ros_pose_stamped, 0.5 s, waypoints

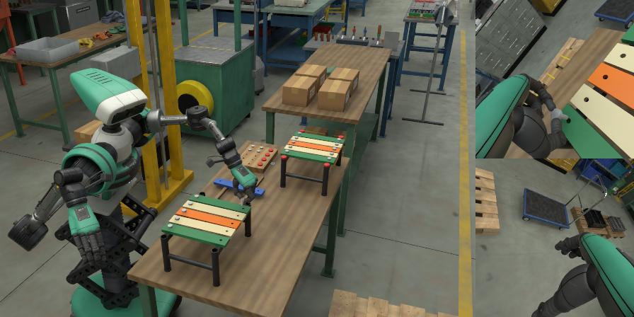R 287 -576 305, 0 1 -100, 70 -71 0, 96, tips 15 -12 123, 21 106 124, 4 106 125, -13 107 122, -28 104 102. L 626 -93 197, 0 0 -100, -87 49 0, 5, tips 18 -32 106, 18 -60 108, 7 -45 63, -10 -42 56, -22 -42 51. Base. Camera 948 -1514 1179, -21 85 -48, 97 23 -2
right_pose: {position: {x: 0.2867, y: -0.5764, z: 0.3052}, orientation: {x: -0.926, y: -0.377, z: -0.002, w: 0.003}}
right_gripper: {position: 0.0960}
right_thumb: {thumb_x: 0.0150, thumb_y: -0.0120, thumb_z: 0.1231}
right_index: {index_x: 0.0211, index_y: 0.1057, index_z: 0.1242}
right_middle: {middle_x: 0.0040, middle_y: 0.1063, middle_z: 0.1253}
right_ring: {ring_x: -0.0125, ring_y: 0.1067, ring_z: 0.1216}
right_little: {little_x: -0.0281, little_y: 0.1044, little_z: 0.1022}
left_pose: {position: {x: 0.6259, y: -0.0933, z: 0.1967}, orientation: {x: 0.503, y: -0.864, z: 0.002, w: 0.001}}
left_gripper: {position: 0.0051}
left_thumb: {thumb_x: 0.0176, thumb_y: -0.0323, thumb_z: 0.1064}
left_index: {index_x: 0.0181, index_y: -0.0597, index_z: 0.1079}
left_middle: {middle_x: 0.0067, middle_y: -0.0450, middle_z: 0.0626}
left_ring: {ring_x: -0.0101, ring_y: -0.0421, ring_z: 0.0561}
left_little: {little_x: -0.0221, little_y: -0.0423, little_z: 0.0509}
base: {forward: 0.0000, left: 0.0000, turn_left: 0.000}

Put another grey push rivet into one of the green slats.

right_pose: {position: {x: 0.2865, y: -0.5764, z: 0.3054}, orientation: {x: -0.926, y: -0.378, z: -0.002, w: 0.003}}
left_pose: {position: {x: 0.6266, y: -0.0892, z: 0.1836}, orientation: {x: 0.502, y: -0.863, z: -0.015, w: -0.052}}
left_gripper: {position: 0.0000}
left_thumb: {thumb_x: 0.0179, thumb_y: -0.0375, thumb_z: 0.1039}
left_index: {index_x: 0.0192, index_y: -0.0539, index_z: 0.1052}
left_middle: {middle_x: 0.0067, middle_y: -0.0450, middle_z: 0.0625}
left_ring: {ring_x: -0.0105, ring_y: -0.0416, ring_z: 0.0568}
left_little: {little_x: -0.0217, little_y: -0.0423, little_z: 0.0508}
base: {forward: 0.0000, left: 0.0001, turn_left: 0.000}
